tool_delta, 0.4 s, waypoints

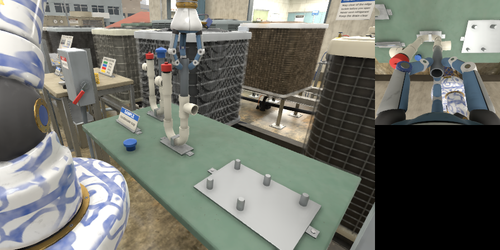R -6 105 654, -3 100 0, 21 1 -98, 21, tips 0 -18 146, 15 9 146, -18 10 146. Base. Camera 413, 0 43 90, 100 -1 0

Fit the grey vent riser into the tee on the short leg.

R501501519500500500485t500510495i488492494m512492494 B500500500
